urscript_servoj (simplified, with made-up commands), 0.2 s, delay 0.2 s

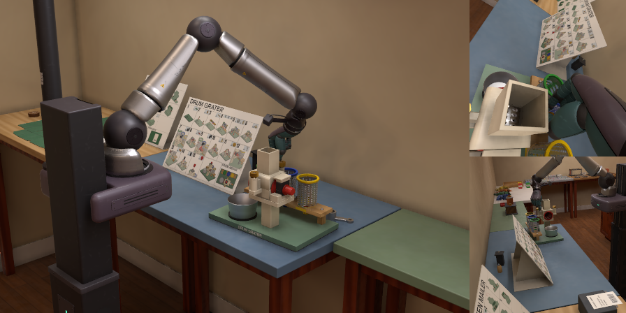R joints 7 48 -29 85 61 76 -130, 540 -112 1090, -2 1 -100, 32 95 0, 0, tips 24 45 118, 16 53 125, 6 46 59, -10 44 54, -22 43 49. Torso joints 852. Base. Camera -870 -1382 1759, 66 68 -32, 72 -69 0
servoj([0.1183, 0.8352, -0.5142, 1.4868, 1.0576, 1.3225, -2.2698])
rq_move(255)
set_thumb([0.024, 0.045, 0.118])
set_index([0.016, 0.053, 0.125])
set_middle([0.006, 0.046, 0.059])
set_ring([-0.010, 0.044, 0.054])
set_little([-0.022, 0.043, 0.049])
set_torso([0.852])
set_base([0.000, 0.000, 0.0000])

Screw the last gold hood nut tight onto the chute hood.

servoj([0.1189, 0.8372, -0.5144, 1.4855, 1.0573, 1.3212, -2.2696])
set_thumb([0.021, 0.066, 0.107])
set_index([0.022, 0.025, 0.107])
set_middle([0.006, 0.044, 0.065])
set_ring([-0.010, 0.042, 0.058])
set_little([-0.021, 0.041, 0.053])
set_base([0.000, 0.000, -0.0001])
